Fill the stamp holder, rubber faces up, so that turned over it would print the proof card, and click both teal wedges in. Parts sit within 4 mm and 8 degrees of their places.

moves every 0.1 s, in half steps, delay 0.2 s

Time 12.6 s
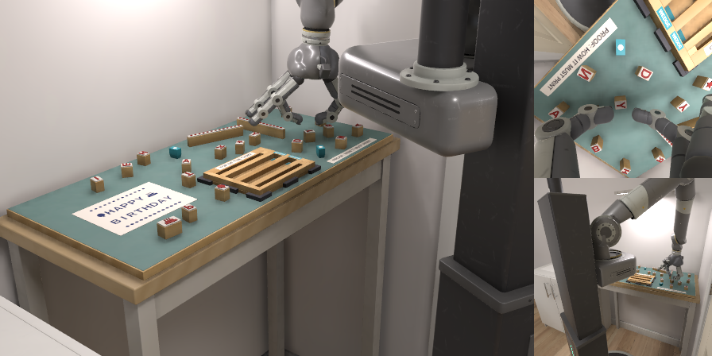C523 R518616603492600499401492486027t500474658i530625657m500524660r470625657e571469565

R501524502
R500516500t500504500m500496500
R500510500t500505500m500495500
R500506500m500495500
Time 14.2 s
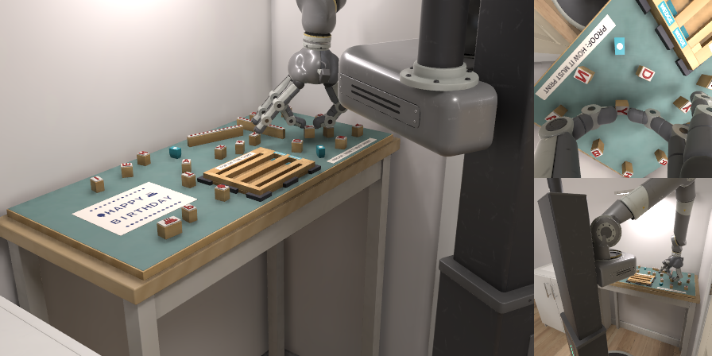C523 R519617602492600499401492489015t500479657i530613667m500517660r470613667e570470566

R458472414500528500500i500493504r500493504
R448486394501536502500
R445496385499540502500i500498501r500498501
R449500392498538501500i500498501r500498501
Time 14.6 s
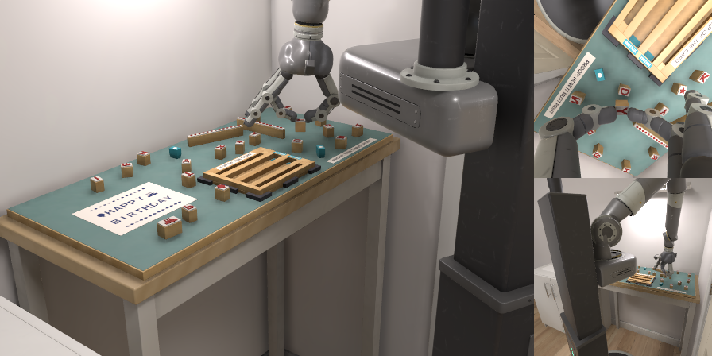C523 R510610585491600502401491509014t500479658i530602673m500517660r470602673e560457556

R452500402498534501500i500497501r500497501e419472445
R453500405501532502500e430478446
R456500407501530502500e434482447
R458500408501530502500i500496501r500496501e435486442
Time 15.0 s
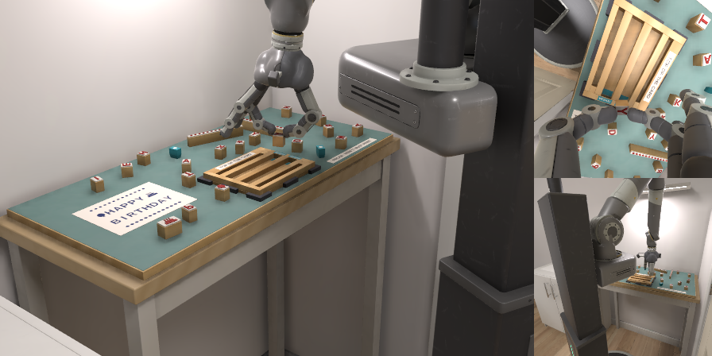C523 R500610565490599503406490532014t500479658i530599674m500517660r470599674e546452546

R456502409500532500500e433488436
R457502411500532500500e434492432
R467502431501524502500e448496444
R482504460499514502500e466500462
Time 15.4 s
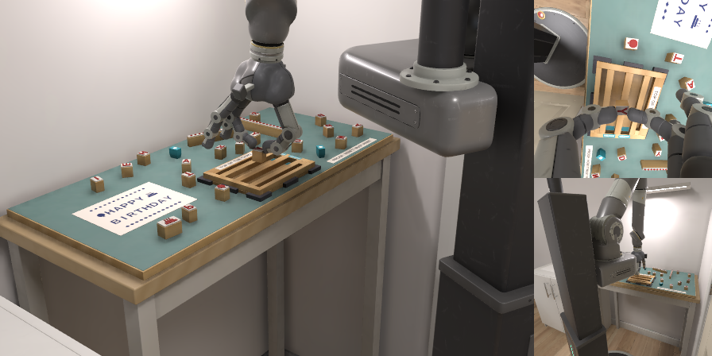C523 R489610543491599507418488556014t500479658i530595676m500517660r470595676e527448529

R493506483498506501500e482502482
Re493504496
R500502500e498502501
Re501502502
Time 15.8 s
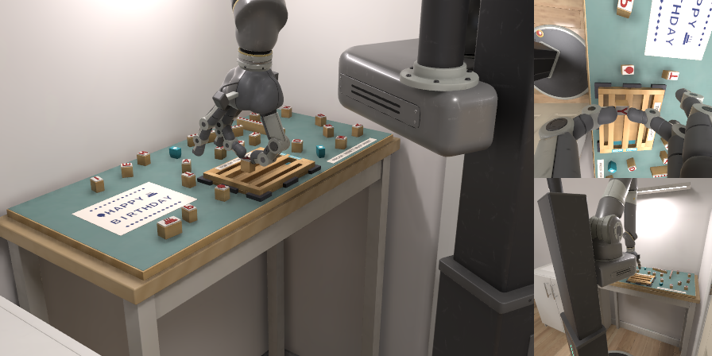C523 R487611537491599507422488561014t500479658i530595676m500517660r470595676e522448523

R500500500e501500502
R500500500500502500500e501500502
hold
R500500500
